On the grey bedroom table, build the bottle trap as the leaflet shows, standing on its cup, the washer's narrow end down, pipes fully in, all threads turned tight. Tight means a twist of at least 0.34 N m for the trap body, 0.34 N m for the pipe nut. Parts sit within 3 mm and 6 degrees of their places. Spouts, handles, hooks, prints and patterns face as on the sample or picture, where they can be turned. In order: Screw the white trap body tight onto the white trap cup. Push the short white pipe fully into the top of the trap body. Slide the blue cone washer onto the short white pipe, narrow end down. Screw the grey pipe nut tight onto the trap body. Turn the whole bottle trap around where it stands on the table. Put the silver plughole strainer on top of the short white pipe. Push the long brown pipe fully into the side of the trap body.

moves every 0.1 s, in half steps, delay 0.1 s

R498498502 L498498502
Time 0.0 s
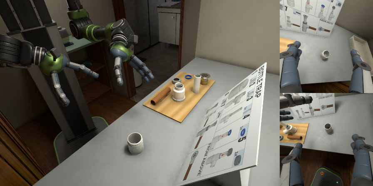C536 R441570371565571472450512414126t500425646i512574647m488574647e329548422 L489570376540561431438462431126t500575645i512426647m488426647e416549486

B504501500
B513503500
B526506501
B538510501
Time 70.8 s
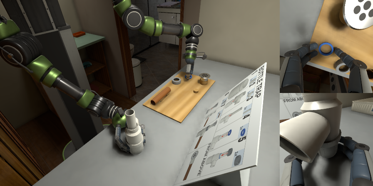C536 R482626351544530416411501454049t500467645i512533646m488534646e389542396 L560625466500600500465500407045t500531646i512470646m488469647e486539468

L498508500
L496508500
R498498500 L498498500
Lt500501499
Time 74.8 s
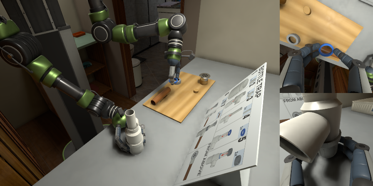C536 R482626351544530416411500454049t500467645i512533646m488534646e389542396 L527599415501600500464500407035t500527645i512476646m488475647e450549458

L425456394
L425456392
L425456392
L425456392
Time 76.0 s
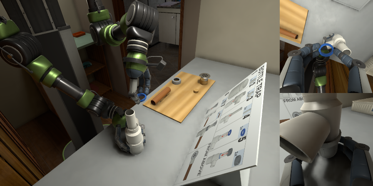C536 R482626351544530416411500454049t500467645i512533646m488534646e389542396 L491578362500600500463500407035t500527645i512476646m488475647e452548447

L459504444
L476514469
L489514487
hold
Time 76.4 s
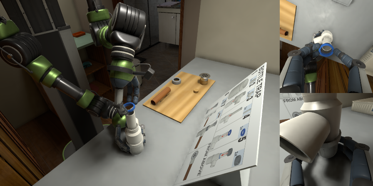C536 R482626351544530416411501454049t500467645i512533646m488534646e388542396 L483578350500600500463500407035t500527645i512476646m488475647e453547441

hold
hold
L500500502500500502500
L502502502500500506500
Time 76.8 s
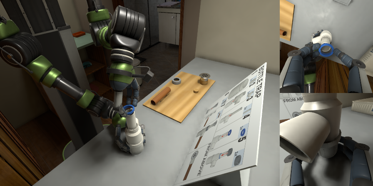C536 R482626351544530416411501454049t500467645i512533646m488534646e388542396 L482579349500600500463499407035t500527645i512476646m488475647e453547441

L504504504498500508500
L504506504498500508500
L502510504
L500512502
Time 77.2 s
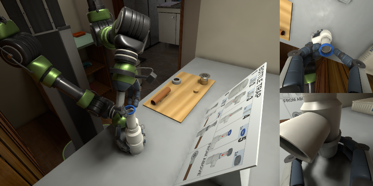C536 R482626351544530416411501454049t500467645i512533646m488534646e388542396 L483580350495600499463497407035t500527645i512476646m488475647e454547441

L498512502
L498510500
L498506500
hold
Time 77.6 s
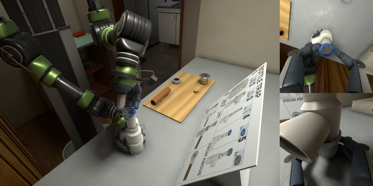C536 R482626351544530416411501454049t500467645i512533646m488534646e388542396 L483582350495600499463497407035t500527645i512476646m488475647e454547442

hold
hold
L498500502500498500500t500488497i500507499m500510497
L498500502500496500500t500477492i500516496m500519494
L498504502t500468486i500523492m500526490
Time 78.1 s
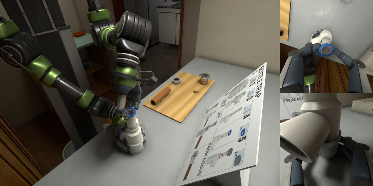C536 R482626351544530416411501454049t500467645i512533646m488534646e388542396 L483582350495600499463497407034t500527645i512477646m488475647e454547442

L496508500500498498500t500475488i500518492m500521492
L496512500500502496500t500477490i500516494m500519494
L494518500502502494500t500480492i500512496m500516495
L494524502502502494500t500482493i500511497m500514496
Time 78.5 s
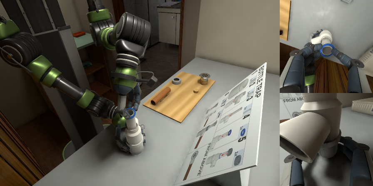C536 R482626351544530416411501454049t500467645i512533646m488534646e389541396 L483583350496600498464497407024t500522644i512482645m488480645e453547442

L494528502502502494500t500483494i500510498
L494530502504502494500t500485495i500511497m500514496
L494532504504502496500
L496530504
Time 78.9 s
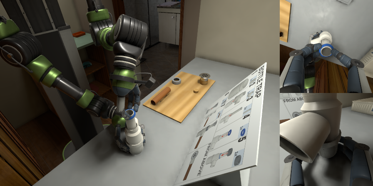C536 R482626351544530416411501454049t500467645i512533646m488534646e389541396 L483584349499600498463498407025t500520643i512479646m488476646e453547442

Rt500531490 L496530506t500485495i500515495m500519495
Lt500483494i500518494m500522494
Lt500482493i500520493m500524493
Lt500481493i500521493m500525492
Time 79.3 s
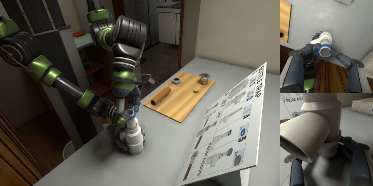C536 R482626351544530416411501454049t500467645i512533646m488534646e389541395 L483584349500600498463499407026t500518642i512478646m488474647e453547442

L496524506
L496518504t500480492i500522492m500526491
L496510504
L498504502502500500500
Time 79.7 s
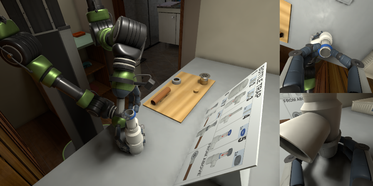C536 R482626351544530416411501454049t500467645i512533646m488534646e389541396 L483585349500600499463499407026t500518642i512478646m488474647e453547442

L498500502t500485495i500516495m500520495
L498500502502498500500t500495499i500506499m500507499
L496500502500496500500t500501500i500499500m500499500
Lt500502500i500497500m500497500
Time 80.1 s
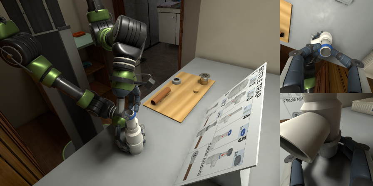C536 R482626351544530416411501454049t500467645i512533646m488534646e388542396 L483584349500600500463500407026t500519642i512478646m488474647e453547442

L498502502t500503500i500497500m500496500
Lt500503500i500496500m500496500
Lt500508502i500493500m500496500
L496500502t500509503i500494500m500498500
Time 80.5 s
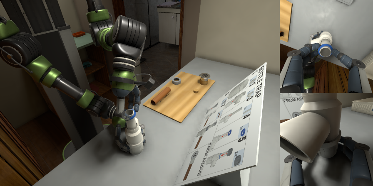C536 R482626351544530416411501454049t500467645i512533646m488534646e388542396 L483584349500600500464500407034t500523642i512474647m488470647e453547442

L494498502500502500500i500496500
L492496502500504500500i500499500
L492496502t500497501i500505500m500505500
L494498502500500498500m500506500
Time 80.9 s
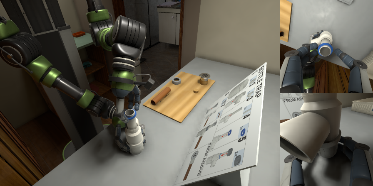C536 R482626351544530416411501454049t500467645i512533646m488534646e388542396 L483584349500600500463500407045t500531645i512469647m488468647e453547442

Lt500495500i500505500
L498498502500496500500t500495500i500505500m500506500
L498498502t500495500i500505500m500506500
Lt500495499i500504499m500505499
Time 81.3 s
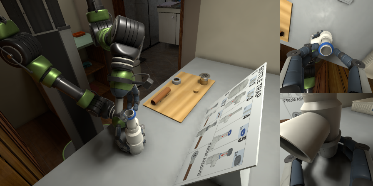C536 R482626351544530416411501454049t500467645i512533646m488534646e388542396 L482584349501600500464500407035t500526646i512474647m488474647e452547443

L498502502t500494498i500504499m500505498
L498508502t500491497i500507498m500507498
L498518502500502500500i500507498m500507498
L498530502t500491498i500508498m500508498
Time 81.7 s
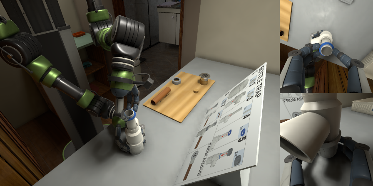C536 R482626351544530416411501454049t500467645i512533646m488534646e388542396 L482584350500600500464500407030t500523645i512476647m488477647e452547443

L498542504t500491498i500509498m500509498
L498550504502502500500t500490498i500510498
L498554504t500490497i500511497m500510497
L498550504502504500500
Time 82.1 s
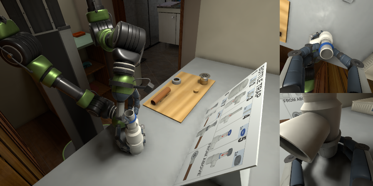C536 R482626351544530416411501454049t500467645i512533646m488533646e389541396 L482588350500600499464499407029t500522645i512476646m488477646e452547443

L498546504t500488497i500513497m500512497
L498542504
L496538504t500488497i500514496m500514496
L496534504t500487497i500516496
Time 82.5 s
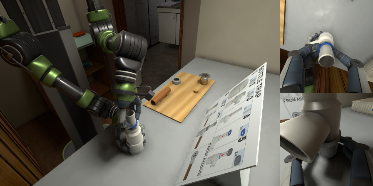C536 R482626351544530416411501454049t500467645i512533646m488533646e389541396 L482594349500600499462500407028t500521644i512475647m488477647e452547444

L496530504
L498528504t500485495m500515496
hold
Lt500484495i500517495m500517495
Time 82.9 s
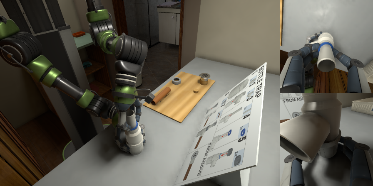C536 R482626351544530416411501454049t500467645i512533646m488533646e389541395 L482596349500600499462499407028t500520644i512475647m488476647e452547444

hold
Lt500483494i500519494m500519494
L498520506
L498516506t500482493i500521493m500520493
L498510506t500486495i500516495m500516495
L498506506502498500500t500495499i500506499m500505499
L498504504502494500500t500501500i500499500m500499500
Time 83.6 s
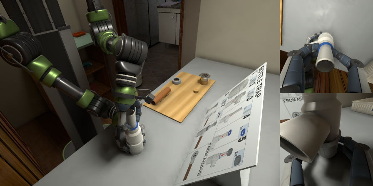C536 R482626351544530416411501454049t500467645i512533646m488533646e389541396 L482597349500600499462499407027t500519643i512474647m488476647e452547444

L498502504502492500500t500502500i500498500m500498500
L498502504502492500500t500501500i500499500m500499500
L498492504t500501500i500499500m500499500
L498476502t500507501i500494500m500493500
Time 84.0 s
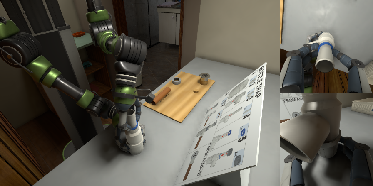C536 R482626351544530416411501454049t500467645i512533646m488533646e388542396 L482597350500600500466500406032t500521643i512472647m488473647e452547444

L498448502t500519502i500485499m500484499
L498424500t500519502i500488499m500487499
L498408500t500513502i500493500m500492500
L498408504i500499500m500498500
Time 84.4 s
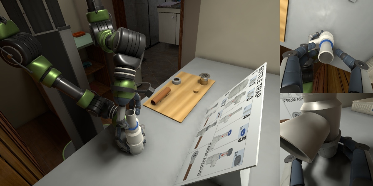C536 R482626351544530416411501454049t500467645i512533646m488533646e388542396 L482590350500600500466500406057t500535645i512462647m488462647e452547444

L505424516
L514448535500498500500m500501500
L531478562
L544502584500496500500
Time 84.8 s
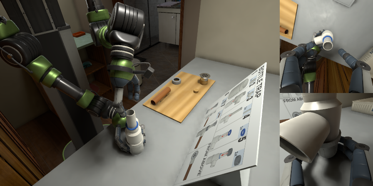C536 R482626351544530416411501454049t500467645i512533646m488533646e388542396 L483576352500600500467500406064t500541646i512460647m488460647e453547443

L553524603
L557536609500496500500
L559544611
L559548611502496498500
